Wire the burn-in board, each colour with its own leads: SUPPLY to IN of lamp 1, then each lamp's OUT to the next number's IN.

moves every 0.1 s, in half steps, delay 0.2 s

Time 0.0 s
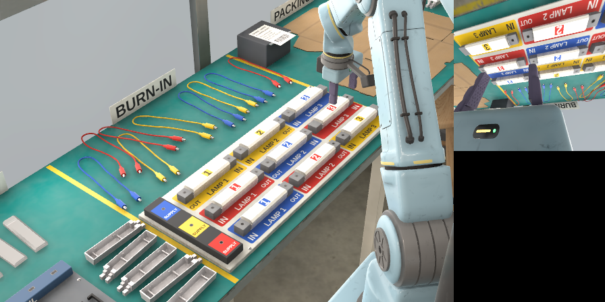C537 R548699550500600501436501423072e553601484

hold
B500495500
B500482500
B500467500
B500456500
B500454500
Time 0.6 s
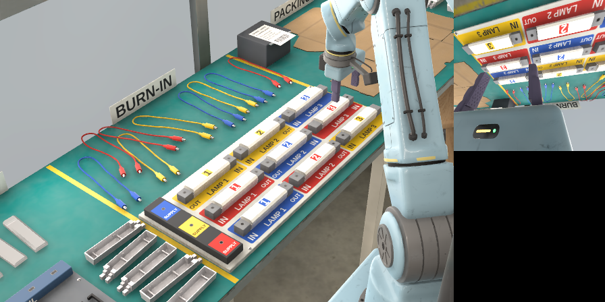C537 R551699554501600501436501423072e555601487

B500460500
B500473500
hold
hold
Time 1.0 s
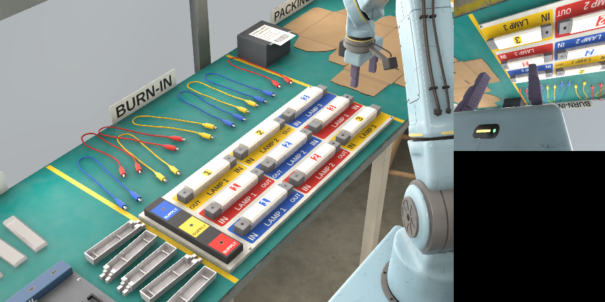C537 R563699569500600501436501423072e568601501

hold
hold
hold
R496500500500502500460
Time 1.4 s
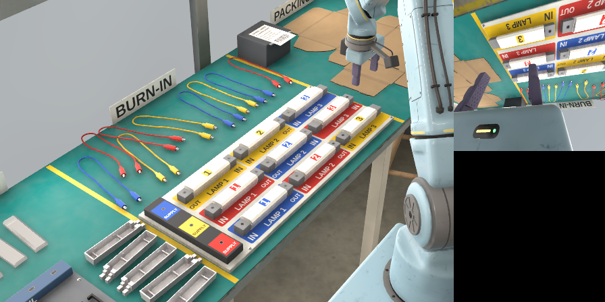C537 R563699569500600501436501423072e569601503

R481506501500510500460
R463512501497520501460
R447516502497530501460
R437518503500534500470
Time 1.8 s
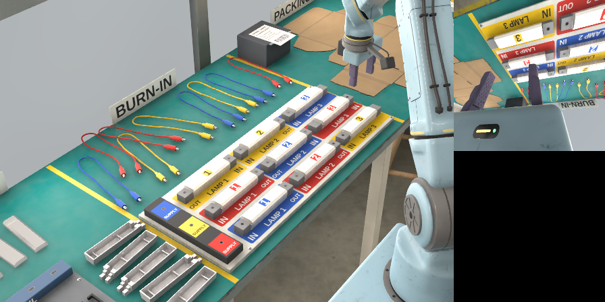C537 R559700569500600500431500428049e566602504

R436518502501534498500
R436518502500536500500
R436518502500536500500
R437518503500534500500
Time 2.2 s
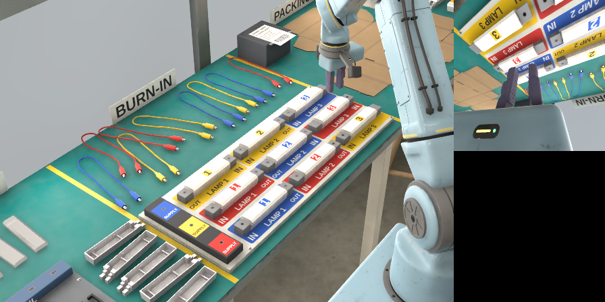C537 R545704570500600500414500449019e556605505

R442518503500532500500
R452514502500536500500
R470508500500562500500
R491502500500592500500
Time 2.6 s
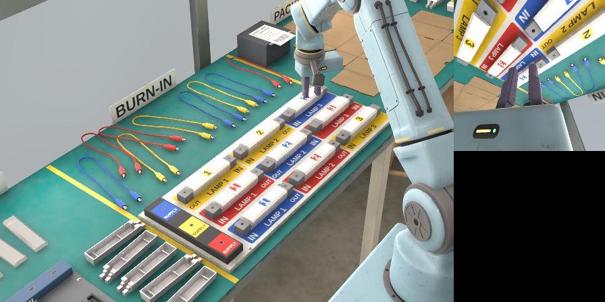C537 R533708570500600500403500474019e547609506

R500500500500606500500
R500502500499606497500
R500500500498608499500
R495500502500604500500
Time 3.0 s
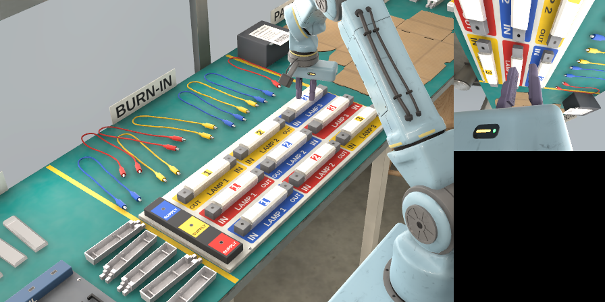C537 R531708570500600500407500538019e540611504

R478506502501574498500
R456514502502544496500
R443518502502534496500
R438518502503534495500
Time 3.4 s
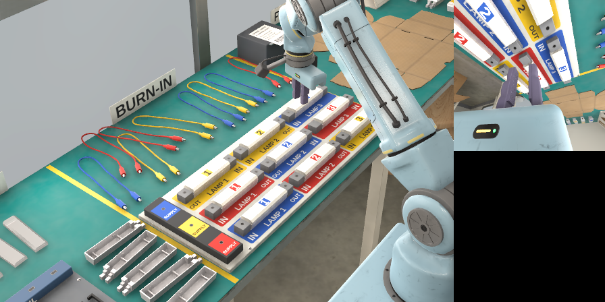C537 R528709570501600500450500586019e531614502

R438520502501536494500
R436520502501536494500
R437520503501534494500
R437520503501534494500
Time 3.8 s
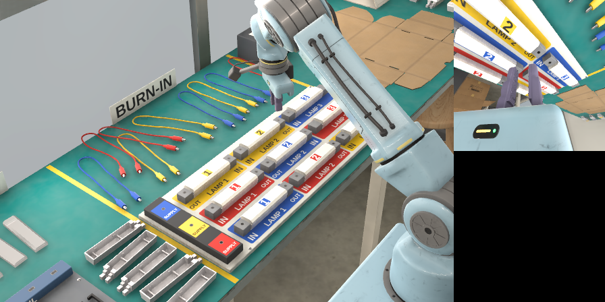C537 R514713571505600501475500597019e520622500

R436520502501536494500
R436520501500536496500
R436522501500536496500
R437524503500536496500
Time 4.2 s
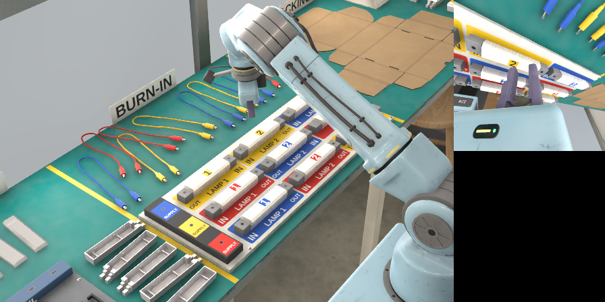C537 R500717571510600500502500600019e509633498

R434528501498536495500
R438526502498534495500
R438526502498534495500
R443524502498532495500
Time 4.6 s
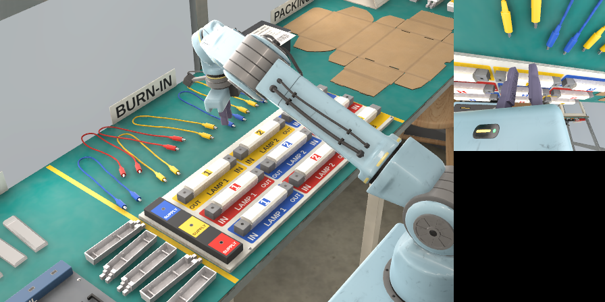C537 R486722571513599496530500595019e503646499

R454520501497526496500
R469514499498518499500
R486506502500510500500
R495502502
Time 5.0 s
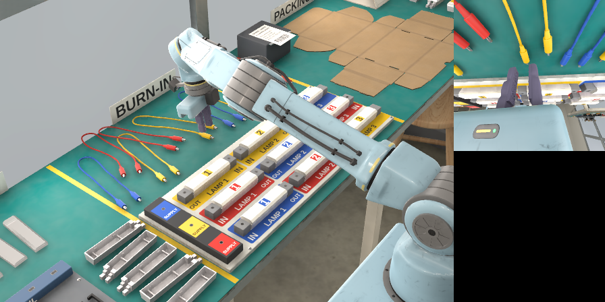C537 R474727572515598491550500586019e502661504

hold
hold
hold
R501510503502498501500
R499520506
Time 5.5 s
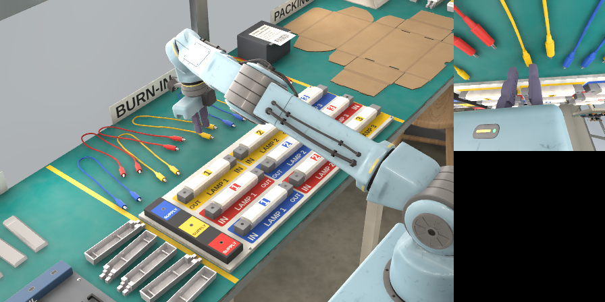C537 R473728572515598491553500585019e502664505

R499526506500498500500
R501524507499498502500
R500516504501498503500
R499510502
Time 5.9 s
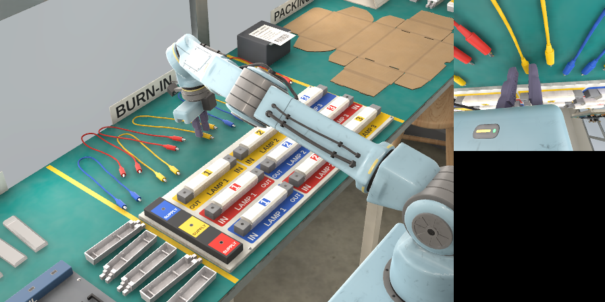C537 R473732573514599491551500586019e503667507

R498506499
R502504501
hold
hold
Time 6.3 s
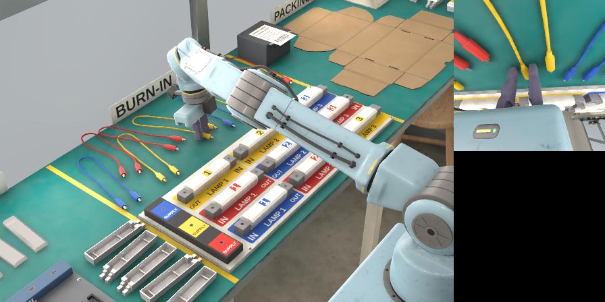C537 R473734573514599492551500586019e503668507

R500500500500500500481
hold
hold
hold
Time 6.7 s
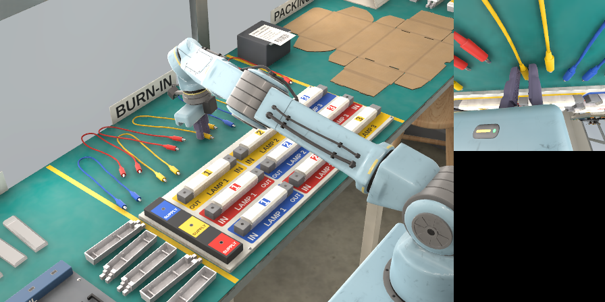C537 R473734573514599492551500586012e503668507

hold
hold
hold
hold
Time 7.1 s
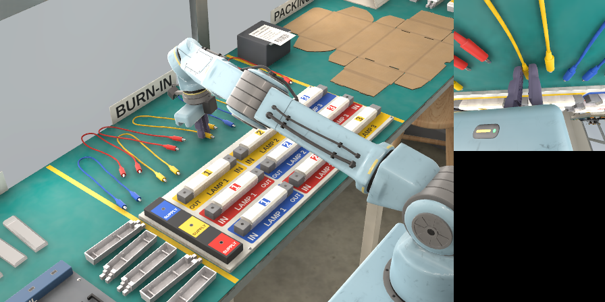C537 R473734573514599492551500586010e503668507

R506496489500486500500
R511494479500474500500
R514494473501468498500
R517498473499466497500
R515498472498466499500
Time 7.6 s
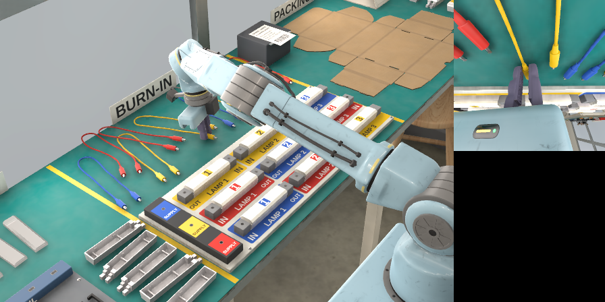C537 R474733570515599494539500592010e501663503

R515498472500468500500
R515502476501472498500
R511504479501476498500
R507506486500482500500
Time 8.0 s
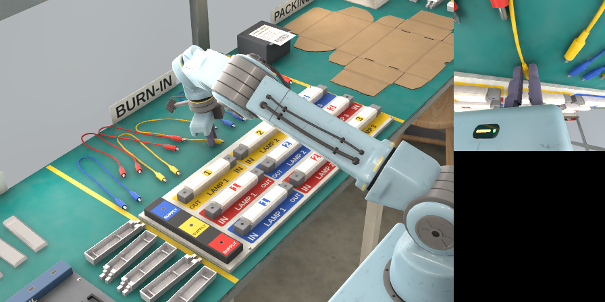C537 R478733564517599498515500599010e497654496

R504502493498490499500
R501500498498496499500
R500502500499500497510
R504500500500500487506
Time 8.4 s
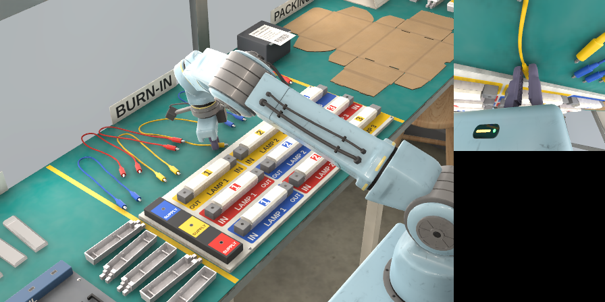C537 R480734562518598499503500600010e496650493

R505498503501500473500
R504498502500500466500
R504500500498500465500
R505504498498500465500
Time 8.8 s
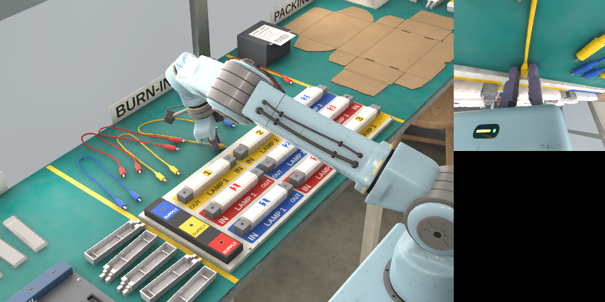C537 R480734562531595499503500600017e494655492

R505506498499500468500
R505506498499500479500
R504506500499500493483
hold
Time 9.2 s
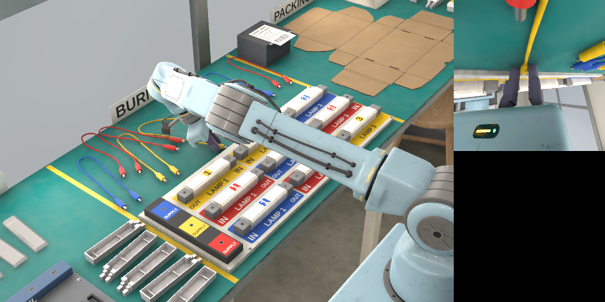C537 R481734562554584499503500600017e493669495

hold
hold
hold
hold
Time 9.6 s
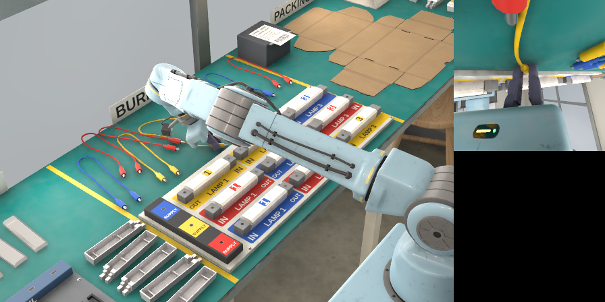C537 R481734562555584499503500600011e493669495

hold
hold
R502478496500498504500
R500450491501496507500
R496444478500494513500
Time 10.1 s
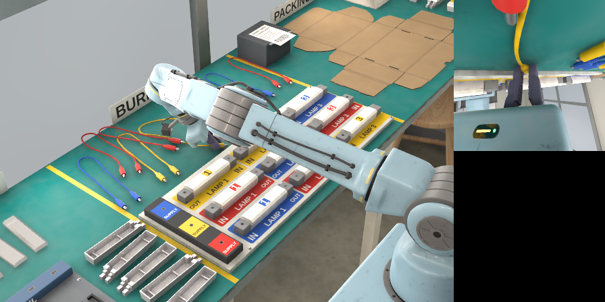C537 R481733561554584498503500600010e493669495

R493460467498490521500
R494472461499488527500
R493478458500488530500
R491480452498486530500
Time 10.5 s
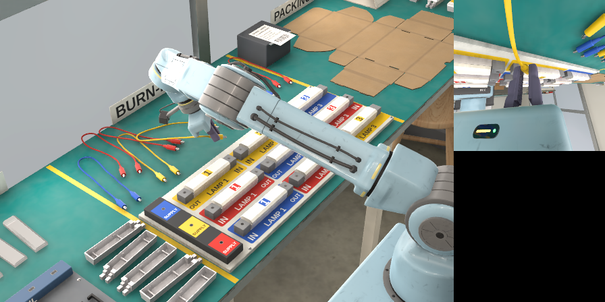C537 R480723555541591502495500600010e491649484

R490478450497486532500
R491476448496484534500
R492476446494484533500e533422472
R489482447491484534500
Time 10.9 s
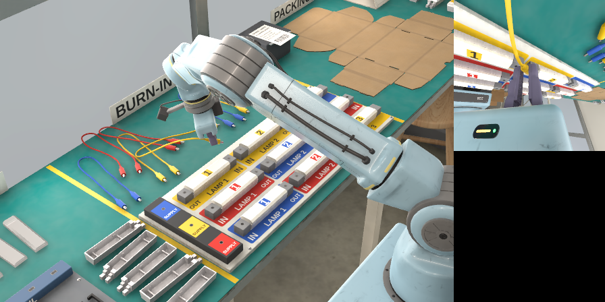C537 R479719545520598503486500599010e494635477

R489486447491484534500
R491490448492486532500
R492492446490486531500
R492494446490484533500
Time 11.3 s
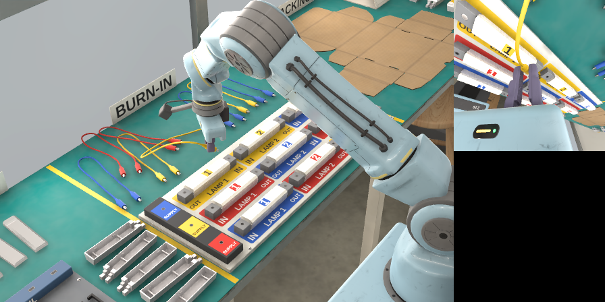C537 R477715533494600499474500596010e503618473

R494494447488484532500
R492498446488484532500
R491500448486486531500
R493500449485486528500
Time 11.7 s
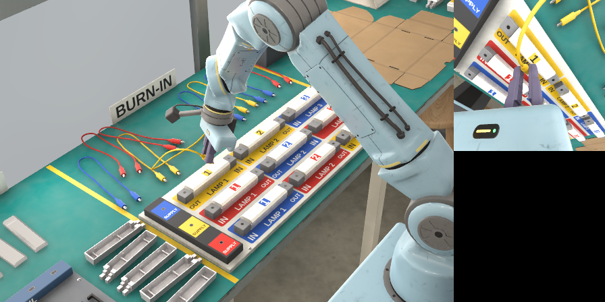C537 R475714521472595488462500593010e514608476

R495502450485486528500
R495502450485486528500
R495502450485486528500
R494502447483484527500
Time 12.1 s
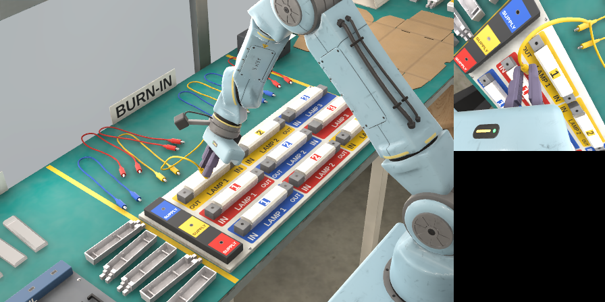C537 R474715508452583473451500587010e524605485

R495504445482484529500
R496510444481484528500
R497514446482486526500
R496514455483488523500
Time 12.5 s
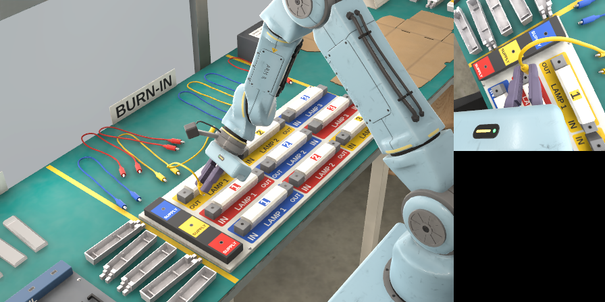C537 R473716496440567457441500581010e528609494

R499512468486490518500
R500508482
R499504493496498503500
hold
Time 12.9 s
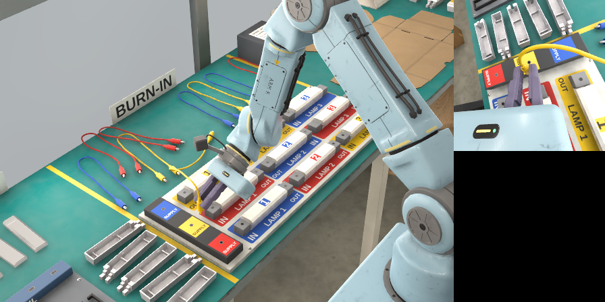C537 R472719489436555446436500577010e529615501

hold
hold
hold
hold
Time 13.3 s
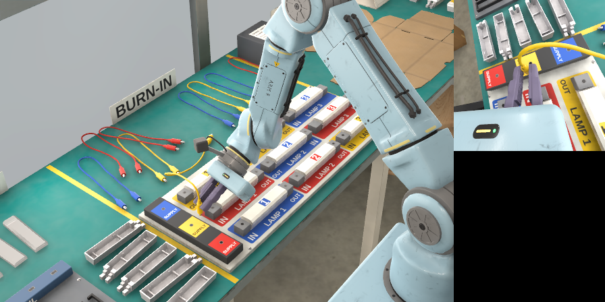C537 R472719488436554446436500576010e528615501

hold
hold
hold
R490504493
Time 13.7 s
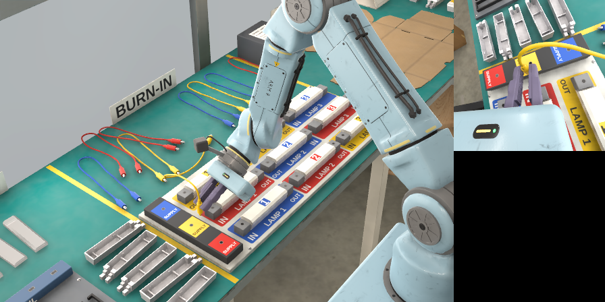C537 R472719488436554446436500576010e528615501

R480508487
R478510486498500499500
R483508489
R492506494
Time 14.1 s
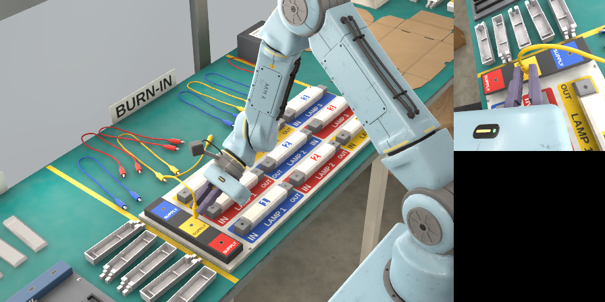C537 R469720487436554446435501576010e527616501

R496508498
R498508499
R500508500
R500510500
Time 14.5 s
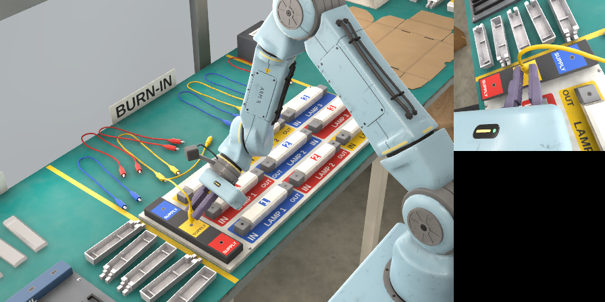C537 R468722485436554445436501576010e525618501

R499514502
R502518501
R502522501
R500520500
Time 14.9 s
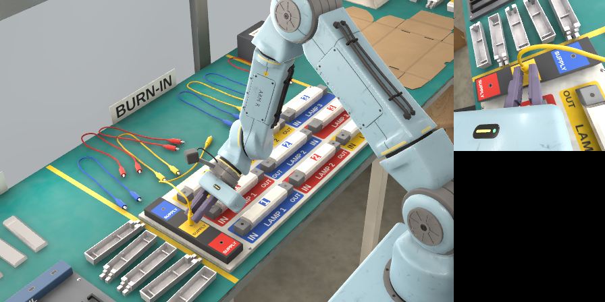C537 R468724485436553445436501577010e524620502

R500514500
hold
hold
hold
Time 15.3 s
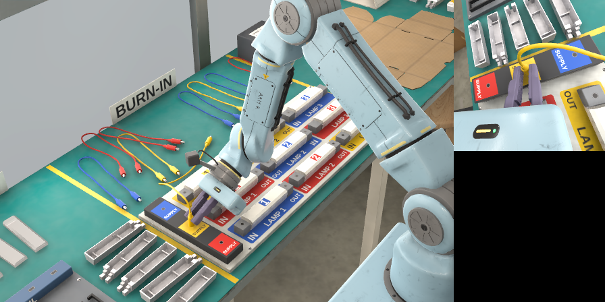C537 R467725485435553445436501576010e523621503

R502506501
R502500501502500496510
hold
hold
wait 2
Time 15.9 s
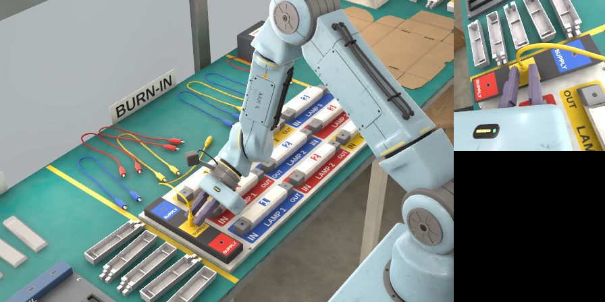C537 R468725486436554445436501577021e523621502

hold
R514478516503498499500
R527452535505498498500
R526428541507496495500
R512414538510492489500
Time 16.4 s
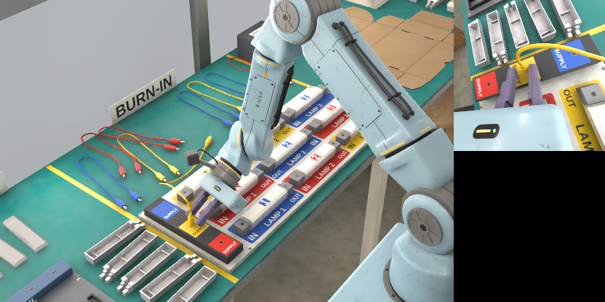C537 R469723487437555445435501576021e525619502

R504410536513492484500
R501416537516492482500
R500438543520488479500
R498468546521488477500
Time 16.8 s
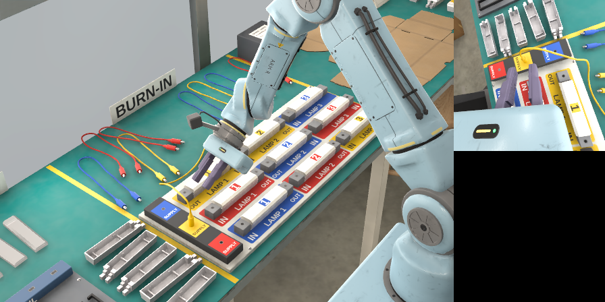C537 R472706495443563447432500573021e532605492

R497488553524488476500
R499498554525486477500
R499504554525486477500
R501504555527486478500
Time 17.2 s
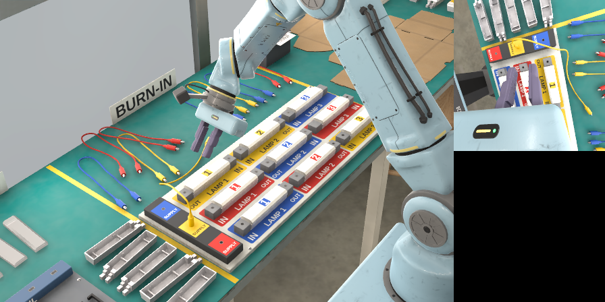C537 R472696507462581457425500566021e530601484

R501504555527486478500
R500504556529488479500
R498504555528488481500
R501502555528486481500
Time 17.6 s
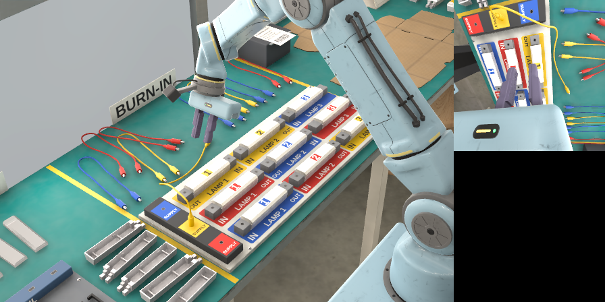C537 R472696518478593469419500559021e525603482

R501504555530488482500
R498504555529488484500
R497502557531486484500
R499502558531486484500
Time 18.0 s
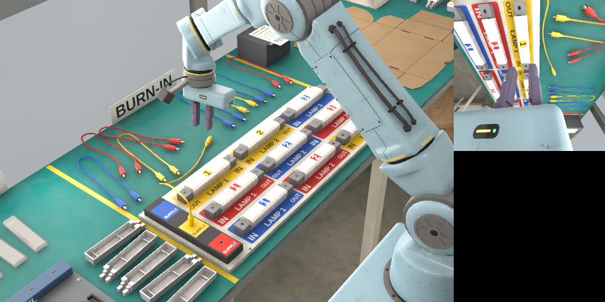C537 R472697532495600492413500550021e517608480

R500508556531488484500
R498522555532488485500
R497552553530488486500
R497580544526490489500
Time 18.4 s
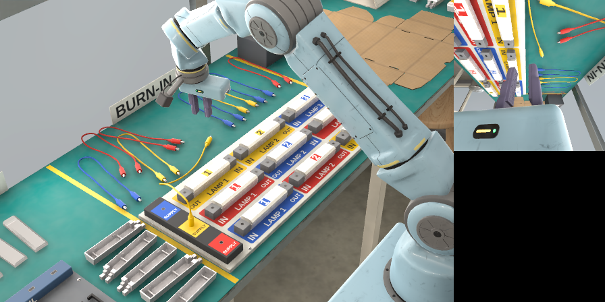C537 R472698543506599512409500542021e512612479

R499596540523490491500
R500596534522492493500
R499582527516494495500
R500562518511496497500
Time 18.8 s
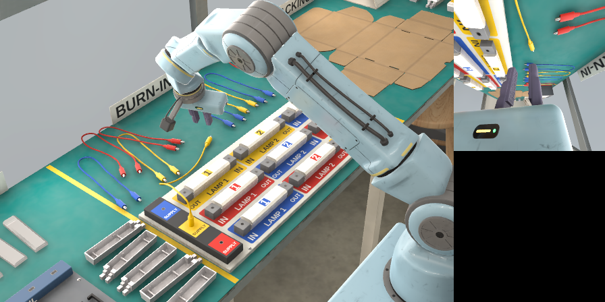C537 R471715555512593534406500533021e500627479

R502534510507498499500
R501512503
hold
hold
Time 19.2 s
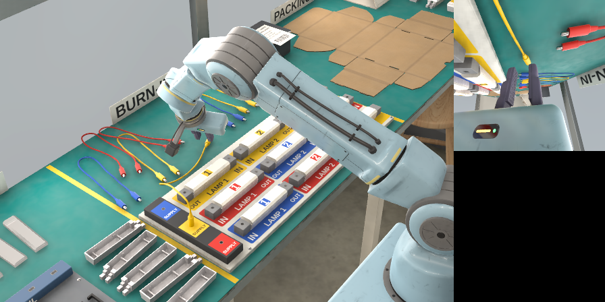C537 R471726559513590541405500531021e496633480

hold
R503504511506498497500
R508508520512496495500
R509514523513496496500
R509518521515496497500
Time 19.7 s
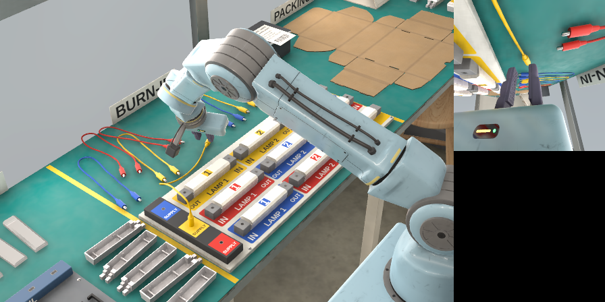C537 R471727560514589544405500530021e495634479

R504522513511496497500
R502524505505498498500
R501520503
R502514501
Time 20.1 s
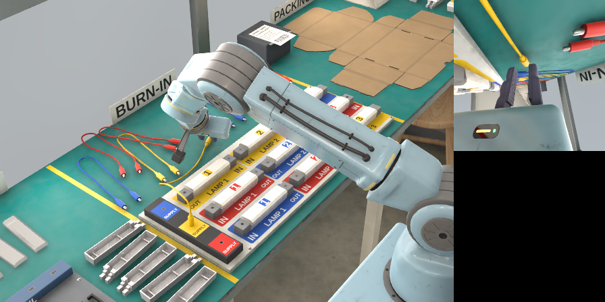C537 R473730564515584552404500527021e492639478

R500508500
hold
hold
R500502500500500500479
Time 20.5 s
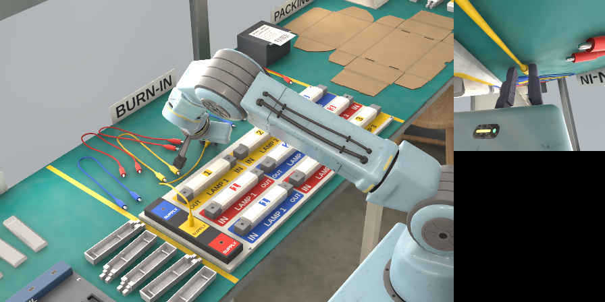C537 R473734564515583553404500527021e491642478

hold
hold
hold
hold
